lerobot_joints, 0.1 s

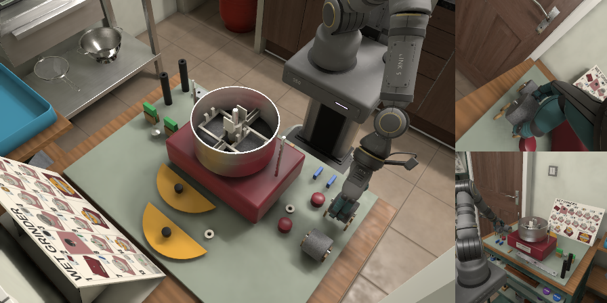R joints -58 32 -18 104 -53 22 90, 478 287 84, 7 0 -100, 100 0 7, 51, tips 13 7 105, 17 71 106, 3 71 105. Torso joints 533. Base. Camera 949 332 828, -45 -38 -81, -65 76 0
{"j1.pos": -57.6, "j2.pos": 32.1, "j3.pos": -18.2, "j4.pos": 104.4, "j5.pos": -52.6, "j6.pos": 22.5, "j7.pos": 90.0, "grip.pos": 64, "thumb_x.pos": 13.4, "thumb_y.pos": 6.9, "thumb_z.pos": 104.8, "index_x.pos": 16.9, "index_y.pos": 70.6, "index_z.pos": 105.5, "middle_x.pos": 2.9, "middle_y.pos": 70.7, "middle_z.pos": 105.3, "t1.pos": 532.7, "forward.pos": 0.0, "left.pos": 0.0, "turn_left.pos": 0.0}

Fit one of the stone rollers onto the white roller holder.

{"j1.pos": -57.0, "j2.pos": 31.0, "j3.pos": -17.5, "j4.pos": 104.3, "j5.pos": -51.8, "j6.pos": 23.3, "j7.pos": 88.4, "grip.pos": 45, "thumb_x.pos": 15.7, "thumb_y.pos": 41.5, "thumb_z.pos": 96.7, "index_x.pos": 16.7, "index_y.pos": 47.7, "index_z.pos": 101.5, "middle_x.pos": 3.4, "middle_y.pos": 57.2, "middle_z.pos": 102.4, "t1.pos": 532.8, "forward.pos": 0.0, "left.pos": 0.0, "turn_left.pos": 0.0}
